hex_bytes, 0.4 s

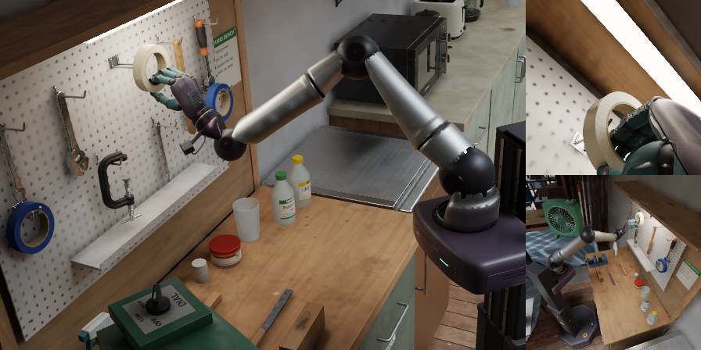R -312 575 1572, -80 0 60, 0 -100 0, 10, tips 16 33 124, 20 60 125, 4 57 125, -12 61 121, -28 56 109. Camera 1213, -4 47 88, 100 9 0

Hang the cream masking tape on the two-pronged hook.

85E780A4380681A7FEFFF800800800800800800800800800800800800800800800
